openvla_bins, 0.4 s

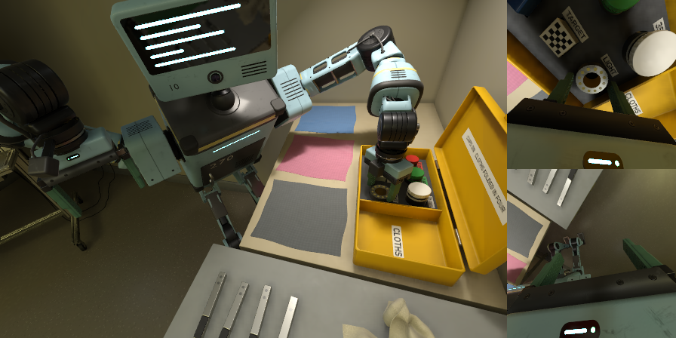R -280 50 466, 17 76 63, -85 43 -30, 110. L 368 58 696, 17 76 63, 37 55 -75, 64. Base. Camera 1397, -16 -76 -63

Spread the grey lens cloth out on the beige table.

128 128 128 128 128 128 255 121 104 110 129 133 133 149 128 128 128
